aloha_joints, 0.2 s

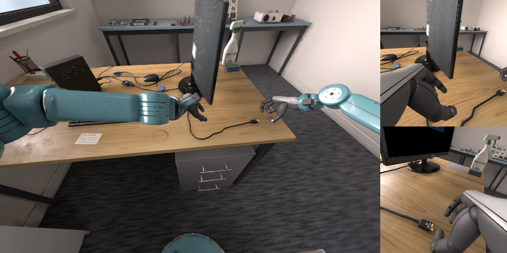R joints 68 70 -55 83 106 -48 1, 602 -385 33, -5 47 -88, 99 10 0, 20, tips 17 23 107, 17 71 108, 6 43 74. L joints 109 21 -100 110 38 -51 128, 560 -90 116, 2 -68 -73, -100 -3 0, 20, tips 15 -22 124, 16 -71 126, 6 -43 74. Torso joints 143. Base. Camera 223 -8 440, 65 -7 -76, -10 -99 0
[1.902, 0.373, -1.744, 1.920, 0.655, -0.893, 2.239, 0.21, 0.015, -0.022, 0.124, 0.016, -0.071, 0.126, 0.006, -0.043, 0.074, 1.185, 1.230, -0.964, 1.450, 1.845, -0.835, 0.024, 0.20, 0.017, 0.023, 0.107, 0.017, 0.071, 0.108, 0.006, 0.043, 0.074, 0.143, 0.000, 0.000, 0.000]

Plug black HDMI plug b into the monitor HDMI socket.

[1.884, 0.340, -1.742, 1.910, 0.632, -0.911, 2.258, 0.21, 0.015, -0.022, 0.125, 0.015, -0.072, 0.126, 0.006, -0.043, 0.074, 1.185, 1.227, -0.965, 1.444, 1.845, -0.837, 0.021, 0.20, 0.017, 0.023, 0.107, 0.016, 0.071, 0.108, 0.006, 0.044, 0.073, 0.144, 0.000, 0.000, 0.000]
